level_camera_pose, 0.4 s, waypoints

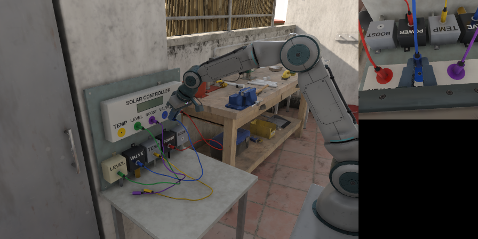R -40 388 975, -40 83 38, -67 1 -74, 12. Base. Camera 637, -1 38 92, 100 3 0
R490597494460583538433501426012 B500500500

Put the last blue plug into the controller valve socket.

R487595496460583538433501426000
